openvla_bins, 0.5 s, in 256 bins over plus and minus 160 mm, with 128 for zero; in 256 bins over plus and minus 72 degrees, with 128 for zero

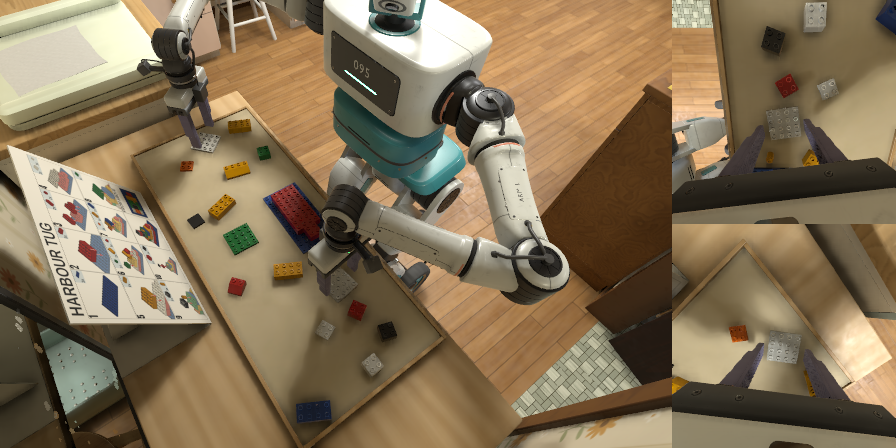R -364 -250 1054, -3 54 84, 22 -82 53, 74. L 6 114 835, -3 54 84, -72 58 -39, 73. Base. Camera 816, 2 -54 -84

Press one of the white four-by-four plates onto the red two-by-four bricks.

128 128 128 128 128 128 146 128 138 143 128 128 128 144 128 128 128
